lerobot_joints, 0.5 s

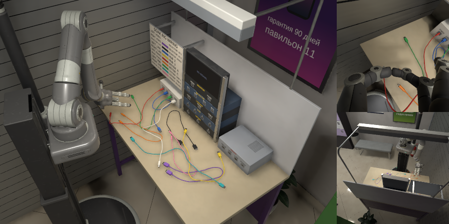R joints -66 46 0 138 24 -51 90, 294 429 118, 38 51 -77, 90 -41 16, 0, tips 0 -14 158, 30 111 168, 0 6 159, -30 116 164. Torso joints 952. Camera 146 -994 1338, 25 68 -69, 94 -35 0
{"j1.pos": -65.8, "j2.pos": 46.3, "j3.pos": -0.1, "j4.pos": 138.2, "j5.pos": 24.5, "j6.pos": -51.1, "j7.pos": 90.0, "grip.pos": 0, "thumb_x.pos": 0.0, "thumb_y.pos": -14.2, "thumb_z.pos": 157.9, "index_x.pos": 30.3, "index_y.pos": 110.5, "index_z.pos": 167.8, "middle_x.pos": 0.0, "middle_y.pos": 6.0, "middle_z.pos": 159.0, "ring_x.pos": -30.3, "ring_y.pos": 116.1, "ring_z.pos": 164.5, "t1.pos": 952.2}

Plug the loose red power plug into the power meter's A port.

{"j1.pos": -66.0, "j2.pos": 46.5, "j3.pos": -0.1, "j4.pos": 138.4, "j5.pos": 22.3, "j6.pos": -52.1, "j7.pos": 93.4, "grip.pos": 0, "thumb_x.pos": 0.0, "thumb_y.pos": -12.5, "thumb_z.pos": 156.8, "index_x.pos": 30.3, "index_y.pos": 110.5, "index_z.pos": 167.9, "middle_x.pos": 0.0, "middle_y.pos": 4.4, "middle_z.pos": 158.6, "ring_x.pos": -30.3, "ring_y.pos": 115.6, "ring_z.pos": 164.9, "t1.pos": 953.0}
